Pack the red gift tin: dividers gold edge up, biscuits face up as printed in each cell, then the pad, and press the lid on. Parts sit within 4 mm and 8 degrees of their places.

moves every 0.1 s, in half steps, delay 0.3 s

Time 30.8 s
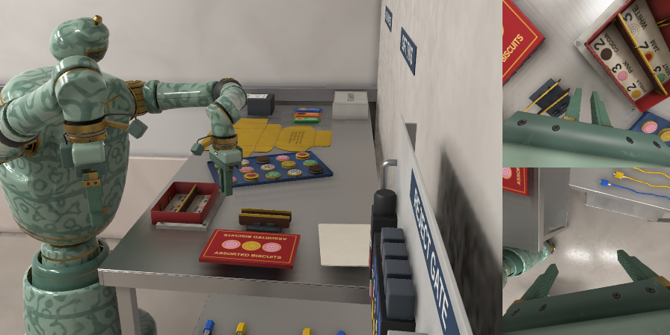C521 R435595464500600500526500403110e387568510 L485642586499600500461500592018e485589659

L544500485500538500500
L544500485500538500500
L542502485498538498500
L540502485498536498500
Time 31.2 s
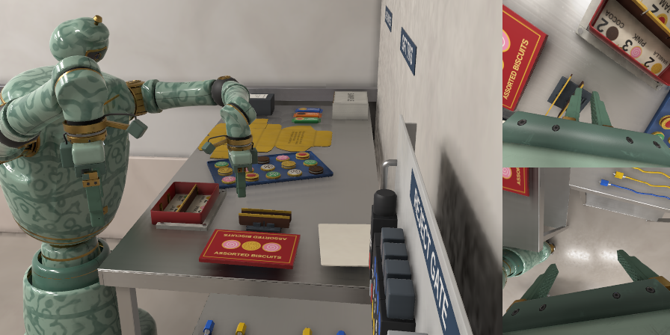C521 R435595464500600500526500403110e387568510 L495642583500600500488500599018e483587655

L532500489500530498500
L523496491500522498500
L511500496500512500500
L502504500
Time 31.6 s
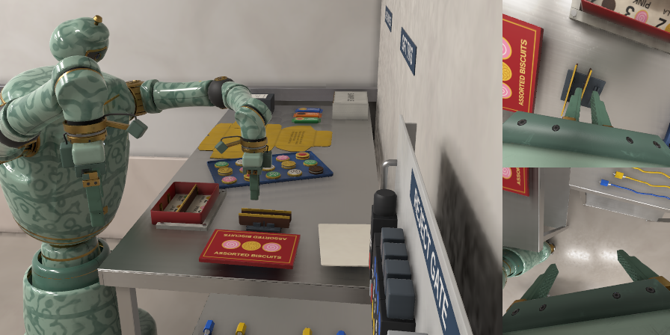C521 R435595464500600500526500403110e387568510 L504643580499600500515500599018e481586649

hold
hold
hold
L500522502
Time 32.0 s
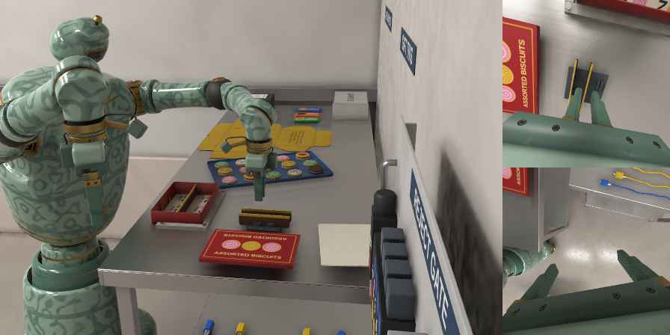C521 R435595464500600501526501403110e387568510 L506643579499600500522500597018e480586646

L500544502
L500552502
L500542502
L498524500
hold
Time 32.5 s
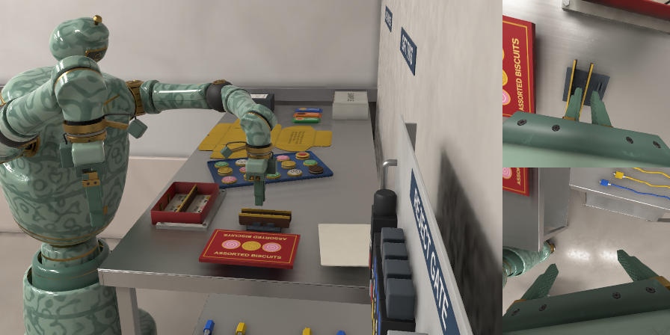C521 R435595464500600501526501403110e387568510 L506648579499600500522500598018e480589647

hold
hold
L500498502500498500482
hold
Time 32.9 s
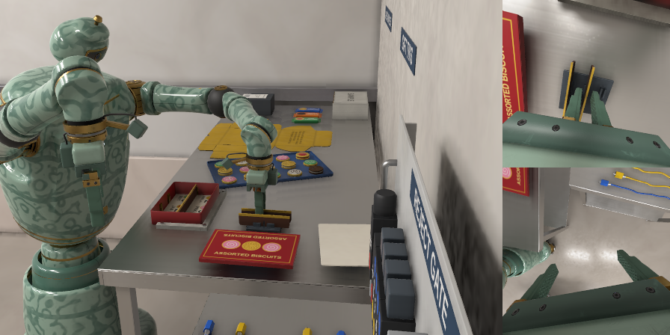C521 R435595464500600501526501403110e387568510 L506654579499600500522500598018e481592646

hold
hold
L498480500
L498446500
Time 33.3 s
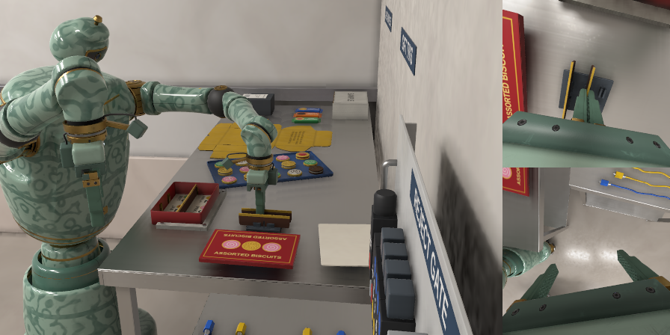C521 R435595464500600501526501403110e387568510 L506654579499600500521500598002e481592646

L481426506
L450430515
L423452523e514476544
L405476526502498500500e514494544
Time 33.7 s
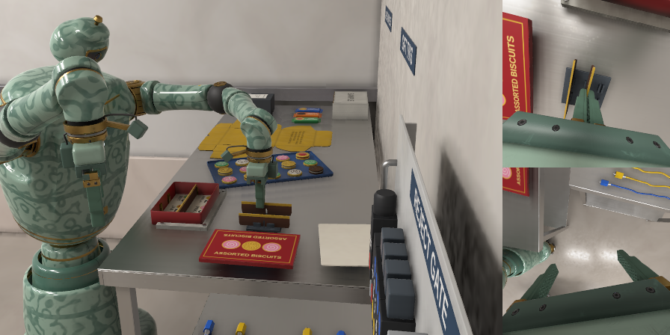C521 R435595464500600501526501403110e387568510 L506647579500600500521500598002e480589647

L396494528
L392502529500498502500
L392504529500498502500
L394502529
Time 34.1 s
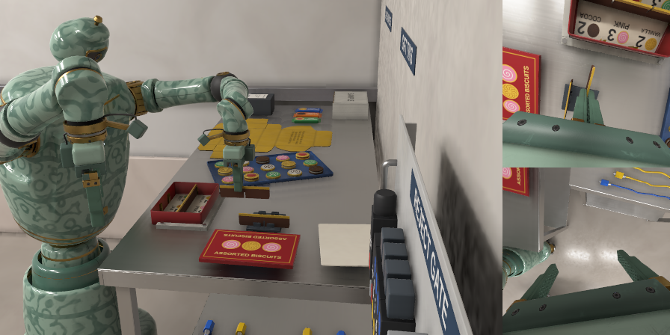C521 R435595464500600501526501403110e387568510 L490638583501600500520500598002e483584655

L394506529502498502500
L396510528
L409512525500498502500
L428512519500498502500e499522488
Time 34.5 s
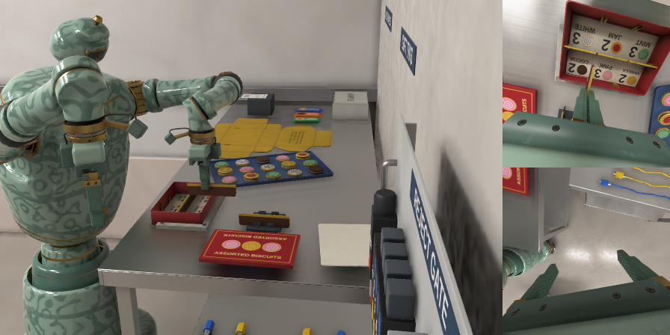C521 R435595464500600501526501403110e387568510 L468638589501600500519500598002e484584660

L455510512
L479508507
L494504501
hold
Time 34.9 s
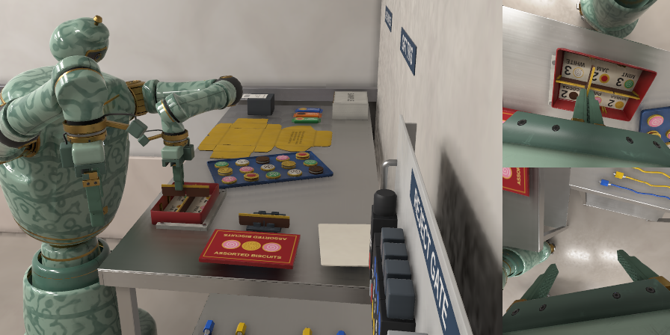C521 R435595464500600501526501403110e387568510 L451641594500600500518500598002e484587658

hold
hold
L502504498
L502508498
L502512498
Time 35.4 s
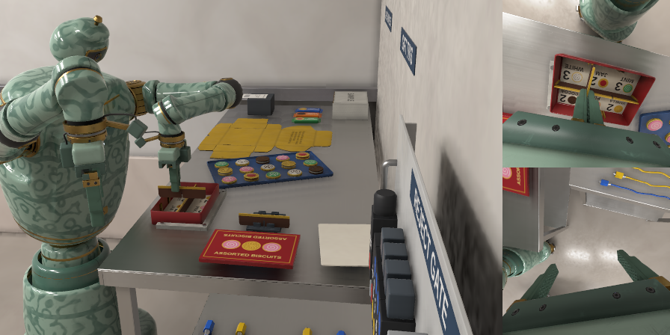C521 R435595464500600501526501403110e387568510 L449642594500600500518500598002e484588658

L500514500
L498512500
L498512500
L500510500
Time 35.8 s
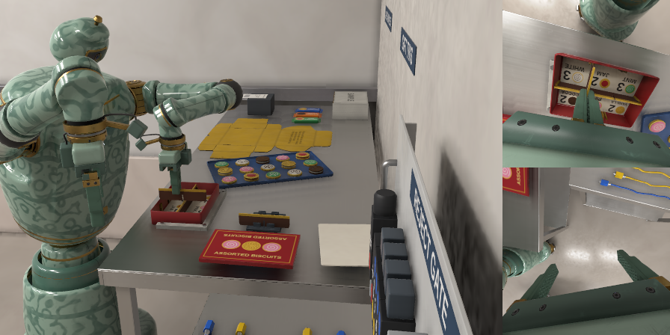C521 R435595464500600501526501403110e387568510 L450644593500600500518500598002e484589657

L500508500
hold
hold
L502504502
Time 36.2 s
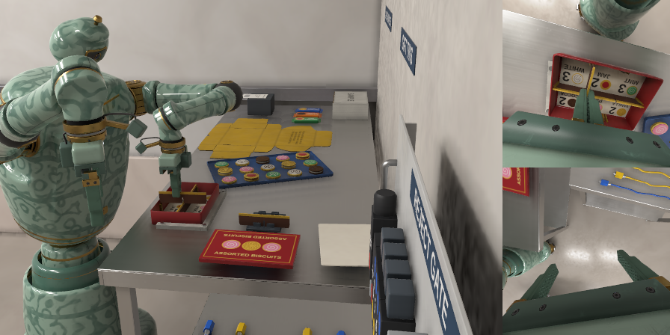C521 R435595464500600500526500403110e387568510 L450645593500600500518500598002e484591657

L504502501
L503502503
L499502506
L497502505
